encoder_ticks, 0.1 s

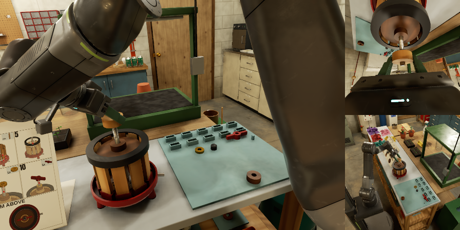R joints -55 37 79 -42 79 -62, 513 299 255, 45 -52 -73, 76 66 0, 55. Torso joints 514. Base. Camera -14 273 471, 88 -24 -41, -29 -96 -7
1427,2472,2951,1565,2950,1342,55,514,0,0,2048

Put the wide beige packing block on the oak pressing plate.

1428,2502,2984,1555,2903,1385,45,514,0,0,2048
